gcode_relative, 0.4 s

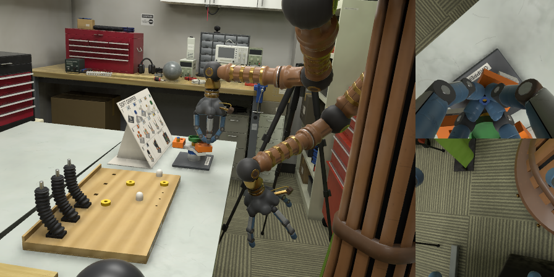R 360 16 620, 5 -52 -85, -13 84 -52, 195, tips 0 -110 179, 109 0 179, 0 109 179, -109 0 179. L 692 119 868, 0 0 -100, -87 50 0, 8, tips 0 14 178, 14 0 178, 0 -14 178, -13 0 178. Base. Camera -601 907 1311, 82 -50 -28, -50 -86 7

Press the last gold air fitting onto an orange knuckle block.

T2 G91 G1 X0.4 Y0.2 Z-4.2 A0.0 B0.0 C0.0 S0.0
